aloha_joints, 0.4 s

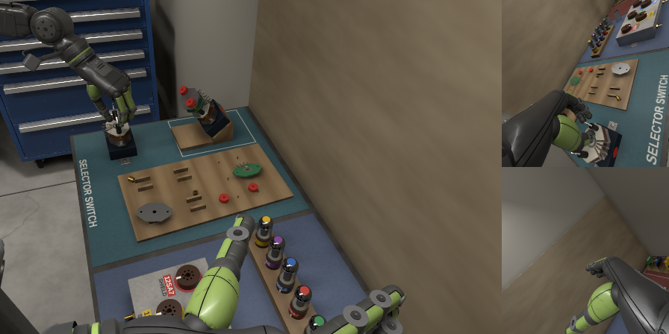R joints 43 68 0 141 -137 80 -50, 447 -292 437, 82 55 -14, 57 -82 6, 96, tips 15 -12 123, 21 106 124, 4 106 125, -13 107 122, -28 104 102. L joints 89 101 -93 123 103 -47 -24, 361 360 111, 6 -4 -100, -77 63 -7, 18, tips 15 -30 124, 24 -64 125, 7 -64 125, -10 -40 62, -22 -39 57. Torso joints 422. Base. Camera 328 -418 684, 32 65 -69, 92 -37 9
[1.555, 1.767, -1.629, 2.144, 1.798, -0.827, -0.423, 0.19, 0.015, -0.030, 0.124, 0.024, -0.064, 0.125, 0.007, -0.064, 0.125, -0.010, -0.040, 0.062, -0.022, -0.039, 0.057, 0.756, 1.193, 0.006, 2.453, -2.393, 1.392, -0.864, 1.00, 0.015, -0.012, 0.123, 0.021, 0.106, 0.124, 0.004, 0.106, 0.125, -0.013, 0.107, 0.122, -0.028, 0.104, 0.102, 0.422, 0.000, 0.000, 0.000]

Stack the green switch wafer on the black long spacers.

[1.600, 1.764, -1.513, 2.143, 1.849, -0.961, -0.375, 0.19, 0.015, -0.030, 0.124, 0.023, -0.064, 0.125, 0.007, -0.064, 0.125, -0.010, -0.040, 0.066, -0.021, -0.039, 0.059, 0.757, 1.192, 0.005, 2.453, -2.393, 1.393, -0.864, 1.00, 0.015, -0.012, 0.123, 0.021, 0.106, 0.124, 0.004, 0.106, 0.125, -0.013, 0.107, 0.122, -0.028, 0.104, 0.102, 0.422, 0.000, 0.000, 0.000]
